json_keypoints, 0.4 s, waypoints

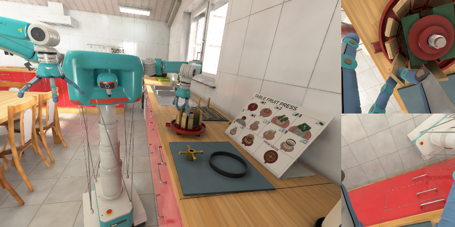R 372 -240 245, 1 0 -100, -13 99 0, 126, tips 0 -95 108, 95 0 109, 0 95 109, -93 0 110. L 379 339 154, -15 0 -99, -2 100 0, 2, tips 0 7 122, 76 0 122, 0 -8 123, -81 0 120. Base. Camera 1104 -155 416, -81 48 -32, 49 87 8
{"right": {"points": [371.6, -240.4, 365.4, 381.5, -312.7, 245.4, 363.2, -167.8, 245.4], "thumb": [0.0, -94.6, 107.7], "index": [94.9, 0.0, 108.7], "middle": [0.0, 95.1, 108.6], "ring": [-92.8, 0.0, 110.1]}, "left": {"points": [396.7, 338.8, 273.1, 378.9, 349.9, 154.5, 379.4, 327.9, 154.4], "thumb": [0.0, 7.3, 122.5], "index": [76.0, 0.0, 121.8], "middle": [0.0, -8.2, 122.7], "ring": [-80.7, 0.0, 120.2]}, "base": [0.0, 0.0, 0.000]}

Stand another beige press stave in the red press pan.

{"right": {"points": [371.6, -240.5, 365.4, 381.6, -312.8, 245.4, 363.2, -167.9, 245.4], "thumb": [0.0, -94.7, 107.7], "index": [95.2, 0.0, 108.5], "middle": [0.0, 94.8, 108.9], "ring": [-94.8, 0.0, 108.2]}, "left": {"points": [397.4, 341.0, 271.4, 378.8, 350.5, 152.8, 379.2, 330.5, 152.8], "thumb": [0.0, -8.3, 111.8], "index": [75.9, 0.0, 121.9], "middle": [0.0, 14.5, 107.0], "ring": [-84.6, 0.0, 117.1]}}
